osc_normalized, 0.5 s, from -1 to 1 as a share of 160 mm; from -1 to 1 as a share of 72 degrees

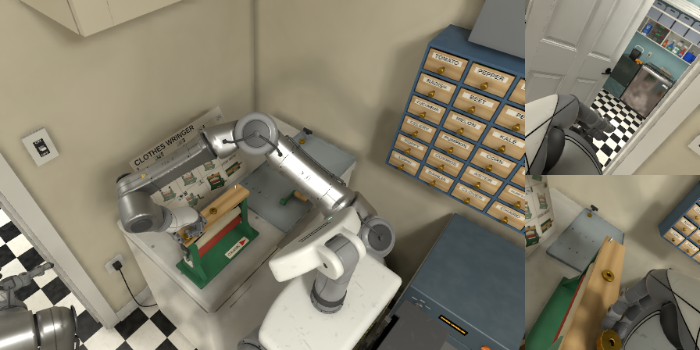R 483 63 245, -1 1 -100, -12 -99 0, 30, tips 15 28 134, 26 74 135, 6 74 135, -11 43 71. L 605 423 376, 62 -65 -44, -69 -72 7, 104, tips 9 10 133, 25 -112 135, 6 -113 135, -11 -113 131. Base. Camera -74 335 1124, 47 -49 -73, -71 -70 1

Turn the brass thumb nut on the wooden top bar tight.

[-0.002, -0.003, -0.002, 0.007, 0.005, 0.814, 0.43, 0.000, 0.000, 0.000, 0.000, 0.000, 0.000, 0.000, 0.000, 0.000, 0.000, 0.000, 0.000, 0.002, -0.002, 0.000, 0.000, 0.000, 0.000, -1.00, 0.000, 0.000, 0.000, 0.000, 0.000, 0.000, 0.000, 0.000, 0.000, 0.000, 0.000, 0.000, 0.000, 0.000, 0.000]
